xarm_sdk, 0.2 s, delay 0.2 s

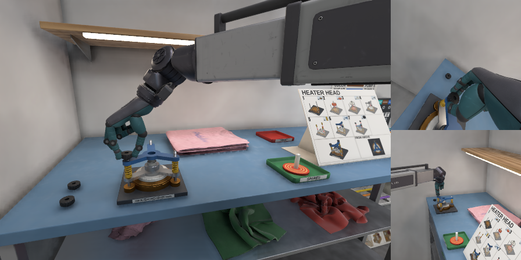R 502 506 118, 1 -1 -100, 2 100 -1, 20, tips 15 29 122, 23 64 123, 6 65 123, -8 28 64, -17 31 57. Base. Camera 68 422 291, 95 -18 -26, -18 -98 2
arm.set_servo_cartesian([502.0, 506.0, 118.0, -179.6, 0.6, 179.1])
arm.set_gripper_position(186)
arm.move_thumb(15.4, 29.2, 121.8)
arm.move_index(23.1, 64.1, 122.8)
arm.move_middle(6.2, 65.0, 122.9)
arm.move_ring(-8.2, 28.2, 64.4)
arm.move_little(-16.9, 31.1, 56.5)
base.move(0.0, 0.0, 0.0)

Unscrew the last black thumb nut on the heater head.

arm.set_servo_cartesian([502.5, 505.8, 118.5, -180.0, 0.2, 231.3])
arm.set_gripper_position(48)
arm.move_thumb(16.6, 45.9, 115.5)
arm.move_index(22.3, 57.9, 121.1)
arm.move_middle(5.5, 55.8, 119.4)
arm.move_ring(-8.1, 28.3, 63.5)
arm.move_little(-15.9, 30.8, 58.2)
base.move(0.1, 0.0, 0.0)
